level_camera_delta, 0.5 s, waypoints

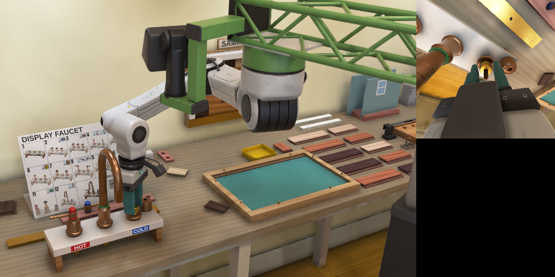R -180 766 1235, 0 100 0, 31 0 95, 35. Base. Camera 1670, 1 41 91, 100 -3 0

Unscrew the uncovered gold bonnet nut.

R500500500500622500500
